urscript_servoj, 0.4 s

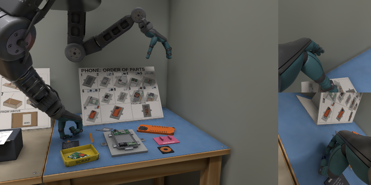R joints -39 9 -62 79 -85 -37 79, -33 86 1, 4 3 -100, 83 56 5, 8, tips 17 30 106, 18 63 108, 6 43 74, -10 40 66. L joints -11 19 -8 139 6 -89 20, 402 220 328, 0 0 -100, -100 0 0, 96, tips 15 12 123, 21 -106 124, 4 -106 125, -13 -107 122. Torso joints 589. Base. Camera -23 -805 368, 30 93 -20, 95 -30 1
servoj([-0.6858, 0.1542, -1.0761, 1.3831, -1.4857, -0.6448, 1.3865]) # right
rq_move(234) # right
set_thumb([0.017, 0.030, 0.106]) # right
set_index([0.018, 0.063, 0.108]) # right
set_middle([0.006, 0.043, 0.074]) # right
set_ring([-0.010, 0.040, 0.066]) # right
servoj([-0.1960, 0.3315, -0.1431, 2.4346, 0.1083, -1.5503, 0.3417]) # left
rq_move(0) # left
set_thumb([0.015, 0.012, 0.123]) # left
set_index([0.021, -0.106, 0.124]) # left
set_middle([0.004, -0.106, 0.125]) # left
set_ring([-0.013, -0.107, 0.122]) # left
set_torso([0.589])
set_base([0.000, 0.000, 0.0000])

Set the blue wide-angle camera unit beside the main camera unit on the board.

servoj([-0.6742, 0.1521, -1.0735, 1.3670, -1.4725, -0.6247, 1.3769]) # right
set_index([0.018, 0.064, 0.108]) # right
